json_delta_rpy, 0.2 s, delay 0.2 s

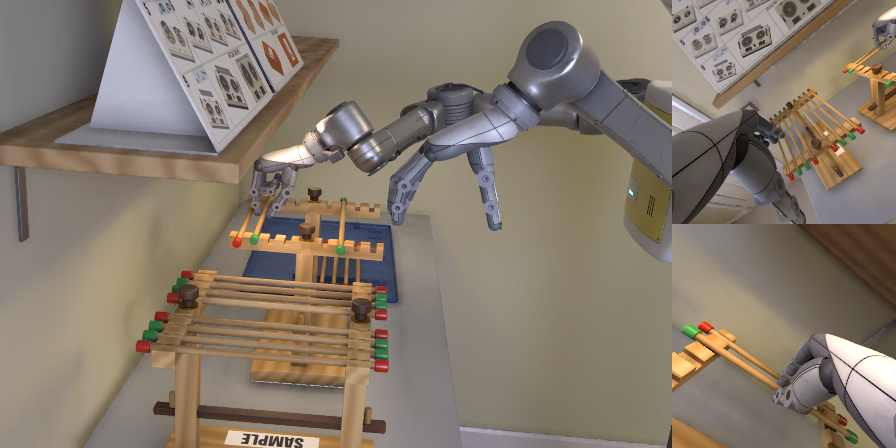R 824 -64 291, 21 0 -98, 98 3 21, 0, tips 17 40 135, 18 62 136, 7 47 72, -11 44 64. L 519 431 461, 0 0 -100, -100 0 0, 104, tips 9 10 133, 25 -112 135, 6 -113 135, -11 -113 131. Base. Camera 616 1404 755, 4 -95 -31, -100 -7 6

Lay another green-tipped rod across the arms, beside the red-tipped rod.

{"right": {"position": {"x": -0.1, "y": 2.3, "z": -1.8}}}
